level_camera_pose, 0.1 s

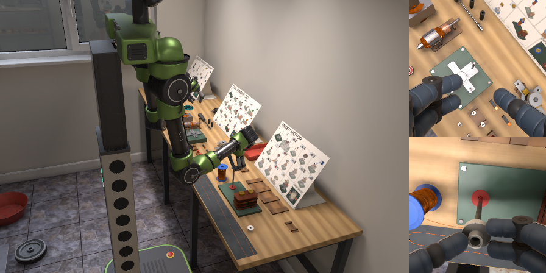R 174 934 1447, -3 100 5, 51 6 -86, 16, tips 0 -17 129, 12 15 131, -12 15 131. L -29 790 1972, 21 91 37, 92 -5 -40, 32, tips 0 25 145, 12 -24 147, -12 -24 147. Base. Camera 1074, 1 47 88, 100 -3 0
R544734612497600505551506414016t500500500i500500500m500500500 L493698743521591537592495460032t500500500i500500500m500500500 B500500500

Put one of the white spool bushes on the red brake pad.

R543739612497600505551506414001t500504498i500497498m500498499 L493698743521591537592495460031t500499500
